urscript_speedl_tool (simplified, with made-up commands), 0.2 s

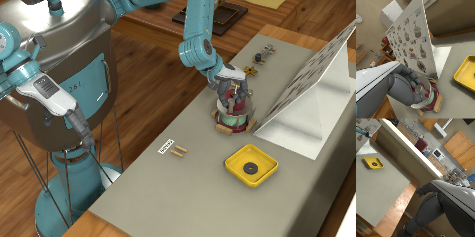R -247 629 641, 0 100 0, 83 0 -55, 96, tips 15 -12 123, 21 106 124, 4 106 125. L 126 812 942, 1 100 0, -88 1 -48, 24, tips 15 -27 125, 24 -66 126, 6 -67 125. Base. Camera 944, -2 68 73, 100 3 0

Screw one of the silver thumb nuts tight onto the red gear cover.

right: speedl(in_tool([0.000, 0.000, 0.000, 0.00, 0.00, 0.00]), a=5)
right: rq_move(0)
right: set_thumb([0.000, 0.000, 0.000])
right: set_index([0.000, 0.000, 0.000])
right: set_middle([0.000, 0.000, 0.000])
left: speedl(in_tool([0.000, 0.000, 0.000, 0.00, 0.00, 0.00]), a=5)
left: rq_move(215)
left: set_thumb([0.000, -0.027, 0.000])
left: set_index([0.000, 0.027, 0.000])
left: set_middle([0.000, 0.022, 0.001])
set_base([0.000, 0.000, 0.00])
